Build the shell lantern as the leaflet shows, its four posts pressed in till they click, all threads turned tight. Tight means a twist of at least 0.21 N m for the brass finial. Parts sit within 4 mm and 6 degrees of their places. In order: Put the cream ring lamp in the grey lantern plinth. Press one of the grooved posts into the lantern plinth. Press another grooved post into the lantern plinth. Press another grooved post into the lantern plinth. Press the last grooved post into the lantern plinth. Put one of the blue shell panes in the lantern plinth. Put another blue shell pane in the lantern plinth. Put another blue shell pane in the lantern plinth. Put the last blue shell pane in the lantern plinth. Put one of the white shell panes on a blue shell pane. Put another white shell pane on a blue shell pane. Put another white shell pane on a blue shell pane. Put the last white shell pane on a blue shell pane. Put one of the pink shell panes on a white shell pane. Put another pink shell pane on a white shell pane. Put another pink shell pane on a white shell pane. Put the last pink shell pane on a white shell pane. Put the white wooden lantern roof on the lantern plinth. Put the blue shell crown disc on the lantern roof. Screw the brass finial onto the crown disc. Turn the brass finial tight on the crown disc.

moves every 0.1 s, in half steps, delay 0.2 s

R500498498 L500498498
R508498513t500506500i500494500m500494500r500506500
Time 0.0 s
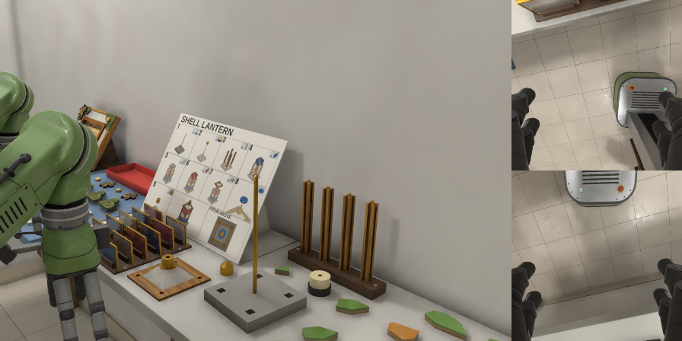C518 R435604410500600500452500588126t518426647i518574647m482574647r482426647e396570349 L377605501500600500548500412126t518574647i518426647m482426647r482574647e346568436

R523500533t500512500i500489500m500489500r500511500
R531500546t500511500i500489500m500489500r500511500
R531498546t500509499i500490499m500490499r500510499
R520498532t500506500i500489500m500489500r500511500 L498500498
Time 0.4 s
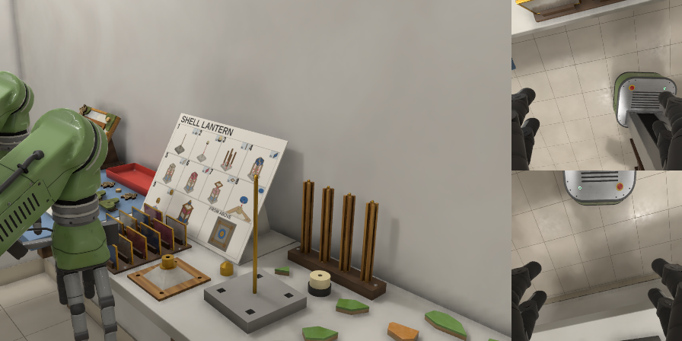C518 R439605416500600499452500588111t518437647i518563647m482563647r482437647e400569356 L378604501500600500548500412126t518574647i518426647m482426647r482574647e346568436

R508498513t500505500i500489500m500489500r500511500
Rt500505500i500488500m500488500r500512500
Rt500507500i500489500m500489500r500511500
Rt500508500i500489500m500489500r500511500
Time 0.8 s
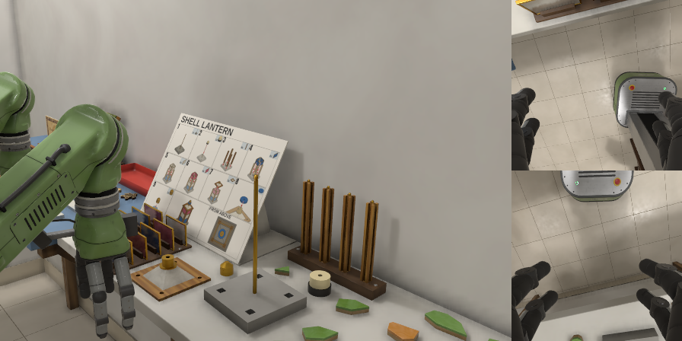C518 R442604420500600500452500588087t518446647i518548647m482548647r482452647e403569360 L377605501500600500548500412126t518574647i518426647m482426647r482574647e346568436

Rt500508500i500488500m500488500r500512500
Rt500509500i500489500m500489500r500511500
R499500496t500509500i500495500m500495500r500505500
Rt500509500i500497500m500497500r500503500
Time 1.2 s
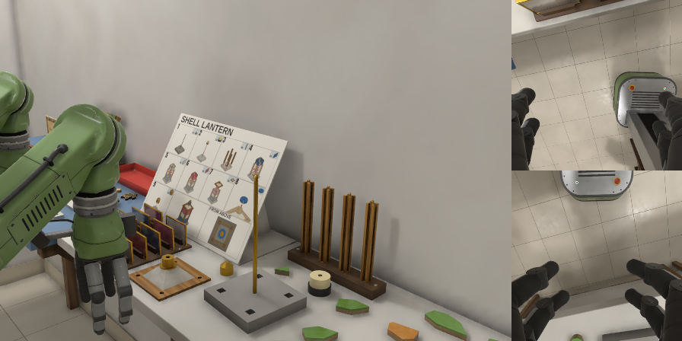C518 R442604420500600500452500588063t518456647i518535647m482535647r482465647e403569360 L377605501500600500548500412126t518574647i518426647m482426647r482574647e346568436

Rt500502500
Rt500511498i500480495m500480495r500520495
Rt500503500i500499500m500499500r500501500
Rt500505500i500497500m500497500r500503500 B501501500
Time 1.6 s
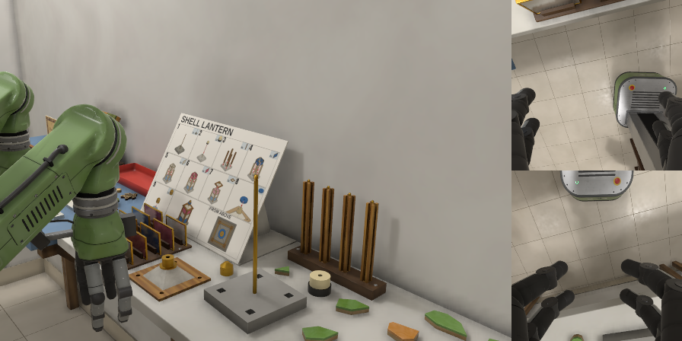C518 R442604420500600500452500588051t518463646i518530646m482530646r482470646e403569359 L377605501500600500548500412126t518574647i518426647m482426647r482574647e346568436

Rt500500501i500509502m500509502r500491502 B505504500
B512510500
B521517500
B530524500
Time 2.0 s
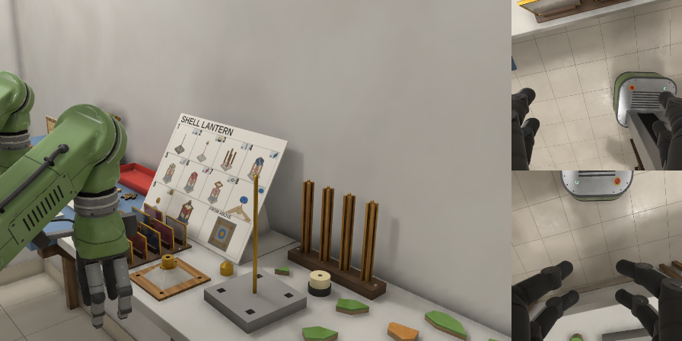C518 R443604423500600500452500588049t518467647i518532647m482532647r482468647e404569362 L379604504500600500548500412126t518574647i518426647m482426647r482574647e347568438

B537530499
B543535499
B548539499
B551542500
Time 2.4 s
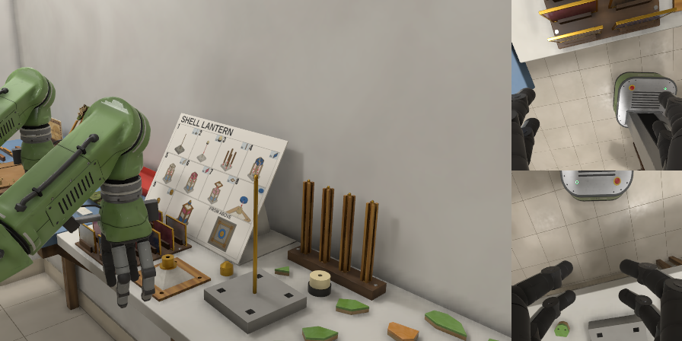C518 R452604443500600500452500588050t518467647i518533647m482533647r482467647e411569380 L387605524500600500548500412126t518574647i518426647m482426647r482574647e355568456

B553543500
B553544500
B552543499
B550541499
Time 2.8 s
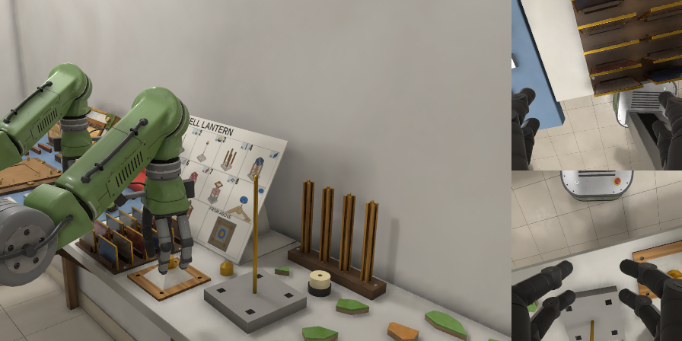C518 R461605466500600500452500588050t518467647i518533647m482533647r482467647e422569406 L397605548500600500548500412126t518574647i518426647m482426647r482574647e366568483

B547537500
B541533500
B535529500
B527523499
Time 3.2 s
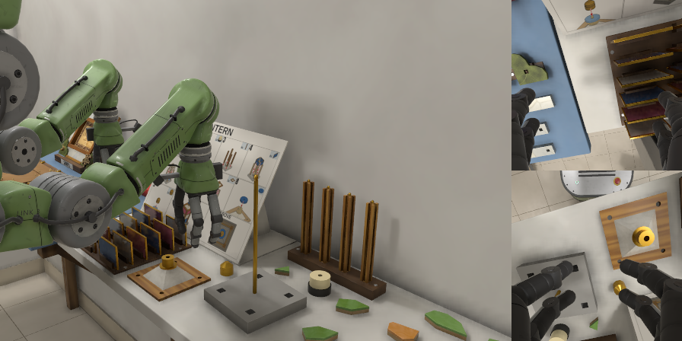C518 R472605493500600500452500588050t518467647i518533647m482533647r482467647e431569429 L408605574500600500548500412126t518574647i518426647m482426647r482574647e375568506

B520516500
B511509500
hold
hold
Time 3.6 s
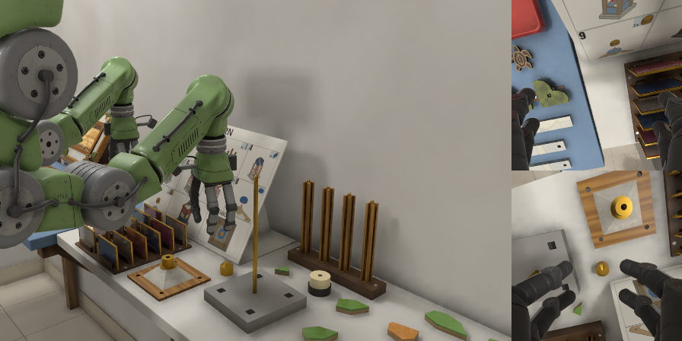C518 R476605501500600500452500588050t518467647i518533647m482533647r482467647e436569440 L411605583500600500548500412126t518574647i518426647m482426647r482574647e380568517

hold
hold
hold
hold
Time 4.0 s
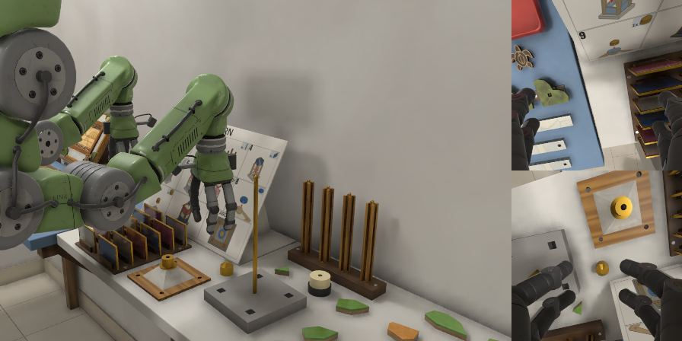C518 R475604500500600500452500588050t518467647i518533647m482533647r482467647e436569440 L411604582500600500548500412126t518574647i518426647m482426647r482574647e380568517

hold
hold
hold
hold
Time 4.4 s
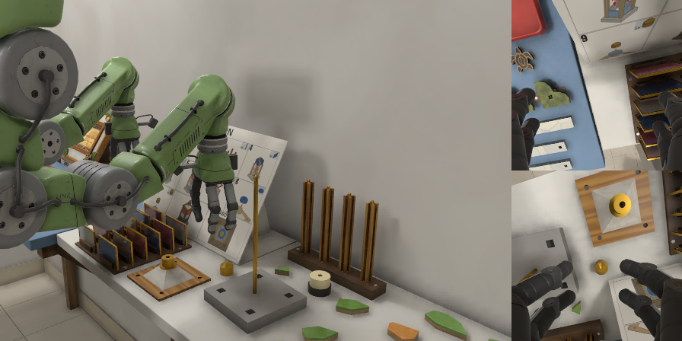C518 R476605501500600500452500588050t518467647i518533647m482533647r482467647e436569440 L411605583500600500548500412126t518574647i518426647m482426647r482574647e380568517

R526496511503494495500
R556494527507490491500
R579492534508486487500
R591492532510484485500e540502529
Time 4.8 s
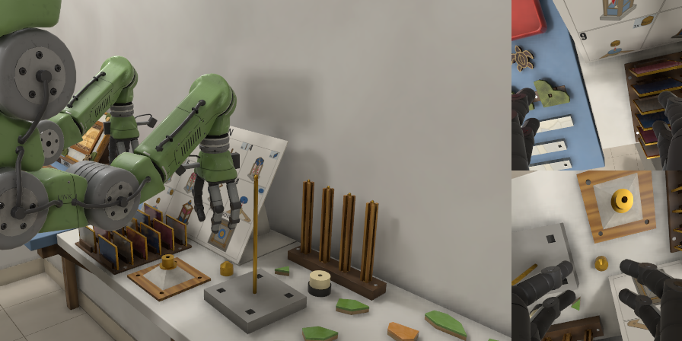C518 R483604504504600503448500586050t518467647i518533647m482533647r482467647e439570443 L411605582500600500548500412126t518574647i518426647m482426647r482574647e380568517

R599496519512482484500e541506519 Le500498500
R601502500512482484500
R600508480512484486500
R596514467512486486500
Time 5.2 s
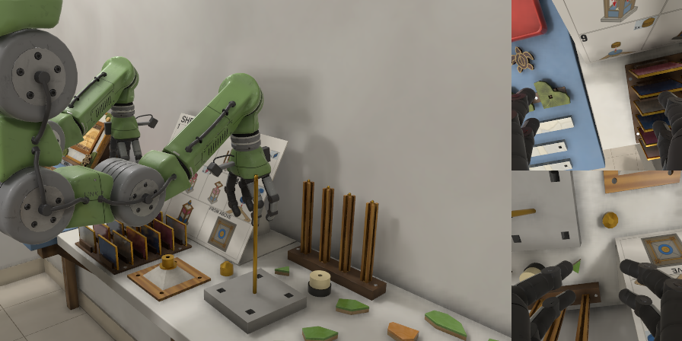C518 R502604508512599509439500579050t518467647i518533647m482533647r482467647e447571448 L411605583500600500548500412126t518574647i518426647m482426647r482574647e380568517

R589518458510486486500
R583520454511486488500
R568526450511488488500
R551532447511488488500
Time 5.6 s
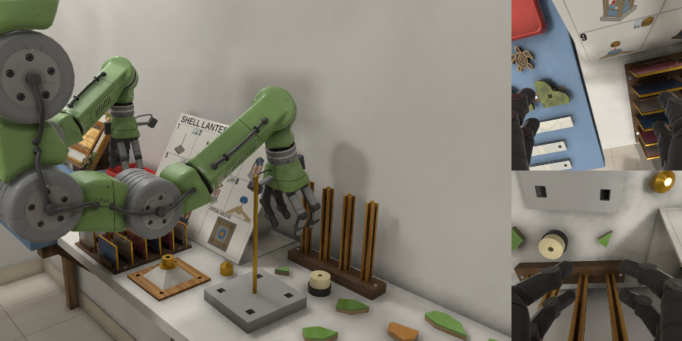C518 R523608500519596520430499571050t518467647i518533647m482533647r482467647e454575444 L411605582500600500548500412126t518574647i518426647m482426647r482574647e380568517

R530540439511486488500
R513546434511486488500
R498544440511488490500
R489538451509490493500
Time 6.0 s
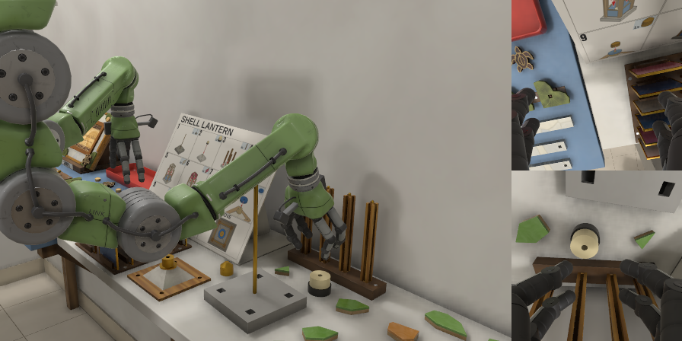C518 R529616490523593528424500565050t518467647i518533647m482533647r482467647e451582435 L411605582500600500548500412126t518574647i518426647m482426647r482574647e380568517

R492522473
R497508490
hold
hold
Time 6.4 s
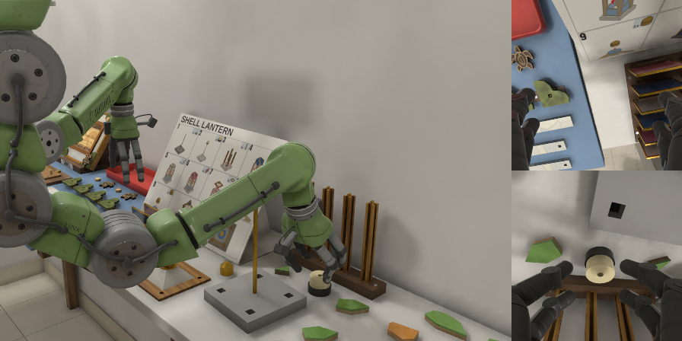C518 R528621483525591533421499561050t518467647i518533647m482533647r482467647e446586430 L411605582500600500548500412126t518574647i518426647m482426647r482574647e380568517

hold
hold
hold
R498498498
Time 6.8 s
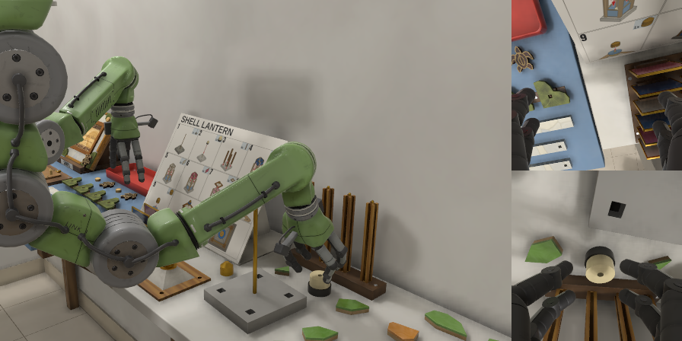C518 R528621483525591532421500561050t518467647i518533647m482533647r482467647e446586430 L411605582500600500548500412126t518574647i518426647m482426647r482574647e380568517

R498498498
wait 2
R496524503500500498500
R495548507
R497554508
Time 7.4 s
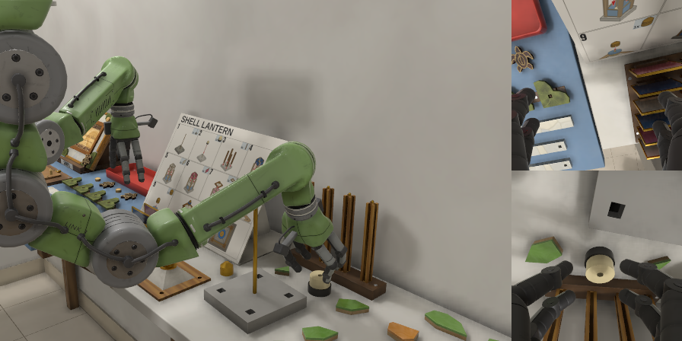C518 R528621483525591532421500561050t518467647i518533647m482533647r482467647e446587430 L411605582500600500548500412126t518574647i518426647m482426647r482574647e380568517

R501542508
R501524504
R500508500
hold
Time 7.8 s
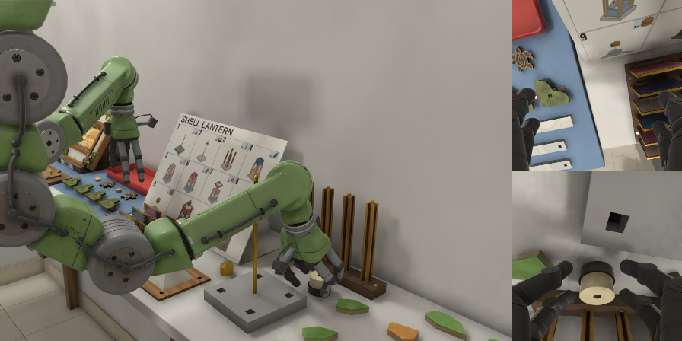C518 R528632485525591532421500561050t518467647i518533647m482533647r482467647e445589430 L411605582500600500548500412126t518574647i518426647m482426647r482574647e380568517

hold
Rt500503500i500497500m500497500r500503500
Rt500505500i500491500m500491500r500509500
Rt500505500i500495500m500495500r500505500
Rt500506500i500495500m500495500r500505500
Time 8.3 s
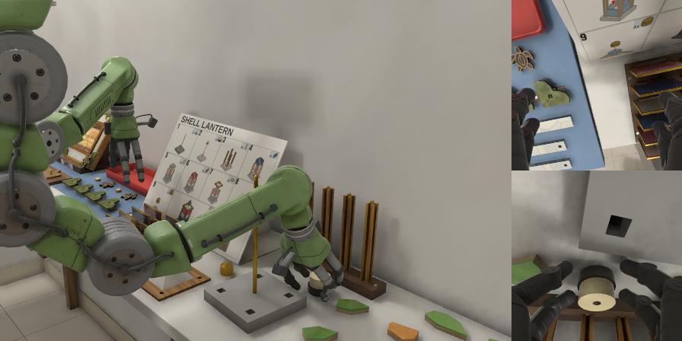C518 R528632485525591532421500561044t518470647i518530647m482530647r482470647e445589430 L411605582500600500548500412126t518574647i518426647m482426647r482574647e380568517

Rt500506500i500496500m500495500r500505500
Rt500502499i500496499m500495499r500505499
Rt500506498i500489497m500488497r500512497
Rt500511496i500482494m500480493r500520493
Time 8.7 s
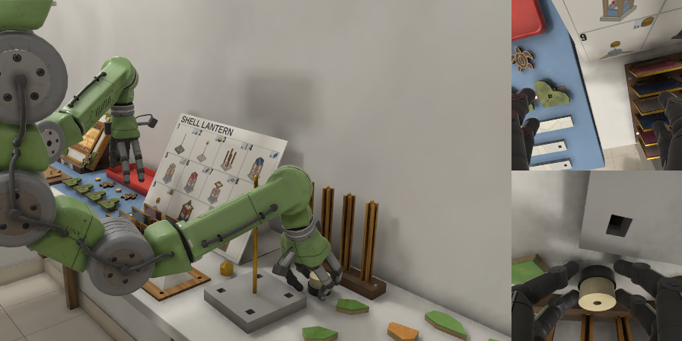C518 R528632485525591532421500561033t518476647i518525647m482526647r482474647e445589430 L411605582500600500548500412126t518574647i518426647m482426647r482574647e380568517

Rt500514495i500479492m500475490r500525490
Rt500509496i500487494m500476491r500524491
R498494498t500491503i500514505m500497500r500503500
R498482498t500488505
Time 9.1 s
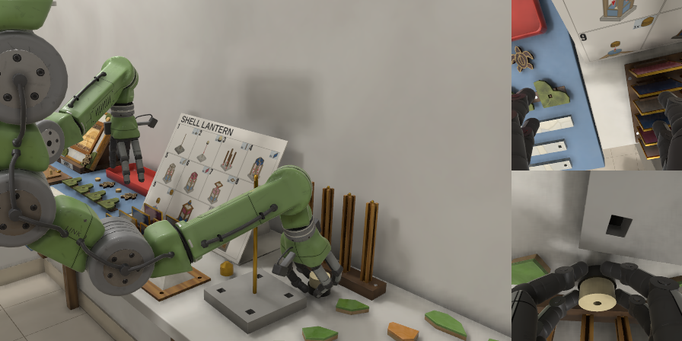C518 R528632485525591532421500561000t518489642i518504639m482525646r482475646e445589430 L411605582500600500548500412126t518574647i518426647m482426647r482574647e380568517

R500468498m500496500
R500462500r500505500
R498466500m500494499
R498480498m500493499r500507499
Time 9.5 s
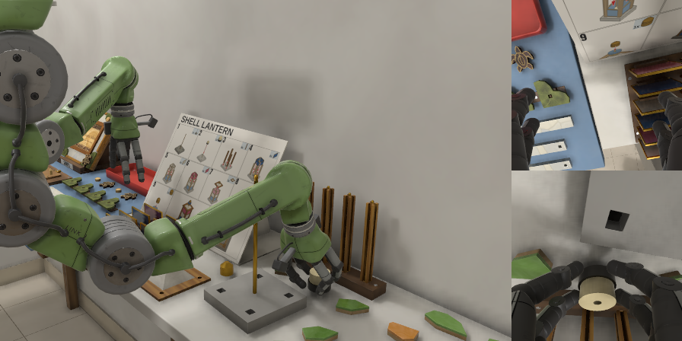C518 R528628485525591532421500561027t518478646i518521646m482526647r482474647e445588430 L411605582500600500548500412126t518574647i518426647m482426647r482574647e380568517

hold
Rm500492498r500508498
Rm500491498
Rr500509497
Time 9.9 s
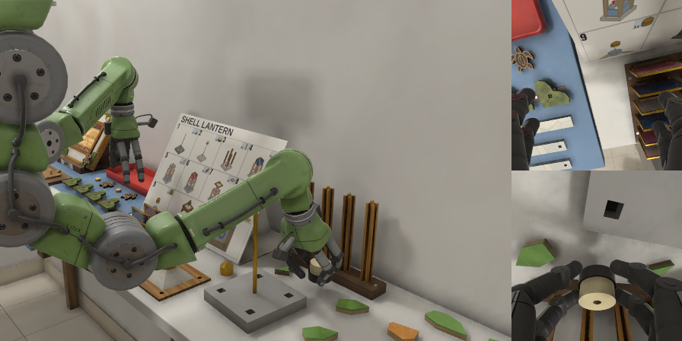C518 R528625485525591532421500561029t518478646i518522646m482526648r482474648e446588430 L411605582500600500548500412126t518574647i518426647m482426647r482574647e380568517

R498490498m500490497e500486500 L498490498e500492502
R498474498r500510497e500470500 L498474498e500478502
R500456500m500489497e502458500 L498458498e500460502
R498448498r500511497e502454502 L500448498e502452502
R498442498m500489497e502450502 L500442498e503450504
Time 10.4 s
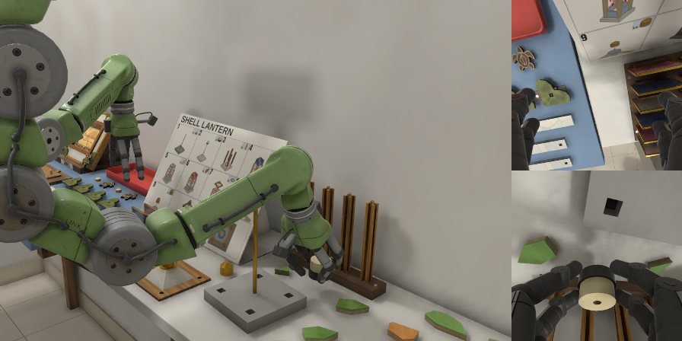C518 R528621485525591532421500561029t518478646i518522646m482525647r482474647e446582430 L411601582500600500548500412126t518574647i518426647m482426647r482574647e380563517

R498446498m500488496r500512496e502452502 L500446498e503452504
R500454498r500513496e502454500 L498454498e500456502
R500456498m500487496e502456500 L498456498e500456500
R500460498r500513496e500456500 L498460498e500456500
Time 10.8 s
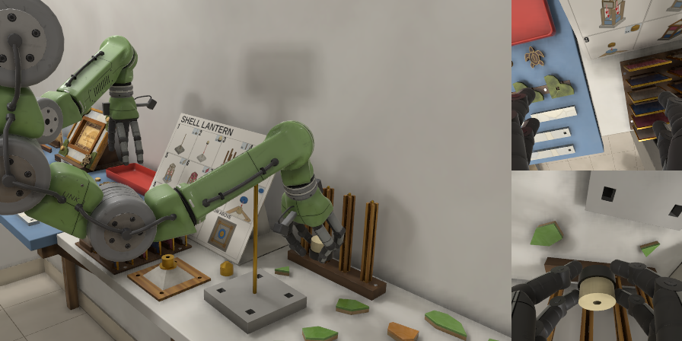C518 R528608485525591532421500561029t518478646i518522646m482525647r482475647e446572431 L411589582500600500548500412126t518574647i518426647m482426647r482574647e380553517

R498470498m500486496r500514496e498462498 L498472498e500466498
R498488498 L498488498
Rm500485496r500515496
hold
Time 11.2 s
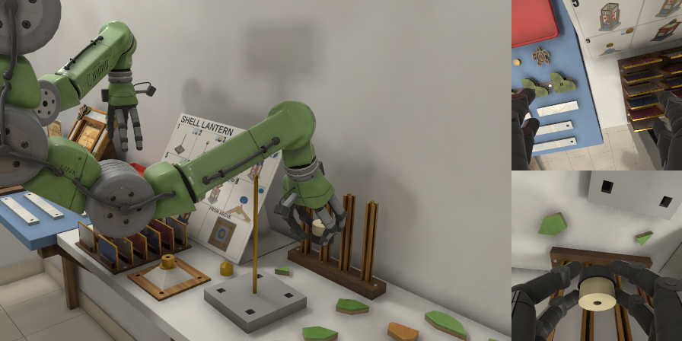C518 R528603485525591532421500561029t518478646i518522646m482525647r482475647e446565430 L411583582500600500548500412126t518574647i518426647m482426647r482574647e380546517

Rm500484495r500516496
hold
B498500500
Rm500483495r500517495 B491499500
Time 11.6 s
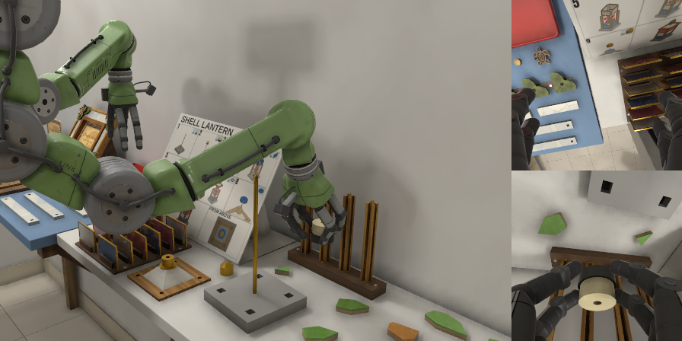C518 R528603485525591532421500561029t518478646i518522646m482525647r482475647e446565430 L411583582500600500548500412126t518574647i518426647m482426647r482574647e380546517

B483498500
Rm500482494 B481498500
Rr500518494 B488499500
Rm500481494
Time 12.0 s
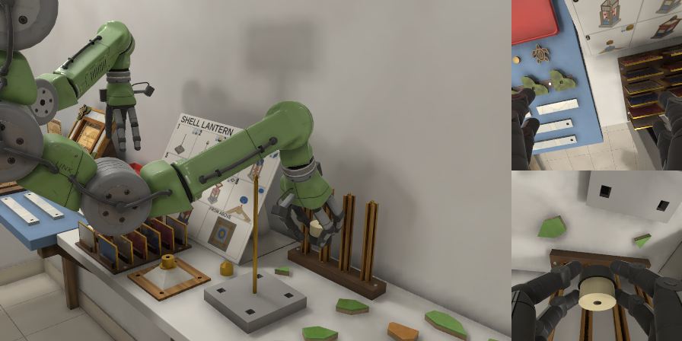C518 R523603483525591532421500561029t518478646i518522646m482525647r482475647e441565427 L407583580500600500548500412126t518574647i518426647m482426647r482574647e375546514

Rr500519494
hold
Rm500480494r500520494
hold
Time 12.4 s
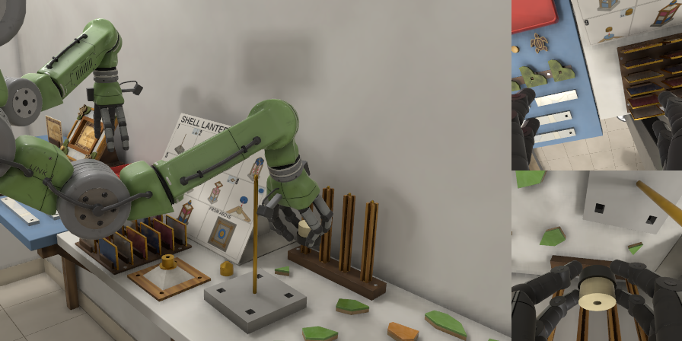C518 R522602481526591532421500561029t518478646i518522646m482525647r482475647e440565427 L405583578500600500548500412126t518574647i518426647m482426647r482574647e374546513

Rm500479493r500520493
Rr500521493
hold
Rm500478493
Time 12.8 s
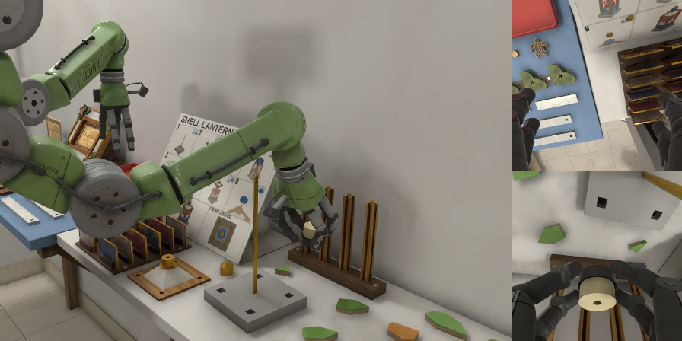C518 R522603482525591532421500561029t518478646i518522646m482525647r482475647e440565427 L406583579500600500548500412126t518574647i518426647m482426647r482574647e374546513

Rr500522493
R500486500500506500500m500477492
R496456499500518500500r500522492
R485426496500528500500r500523492
